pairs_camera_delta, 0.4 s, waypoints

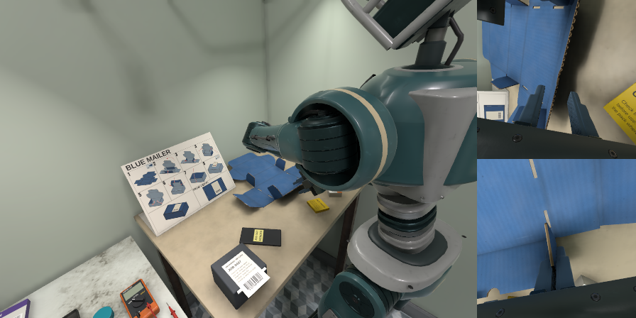R 330 75 1030, 13 90 43, 79 -35 50, 2. L 260 120 919, -36 40 84, 49 85 -19, 34. Base. Camera 615, -10 -88 -46

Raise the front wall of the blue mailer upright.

R: position x=+1 y=+2 z=+1 rotation rx=+0.0 ry=+0.4 rz=-0.3 grip=-2 | L: position x=-2 y=+9 z=+33 rotation rx=+0.3 ry=-0.3 rz=-0.2 grip=-32 | base forward=+0 left=+0 turn_left=+0.0
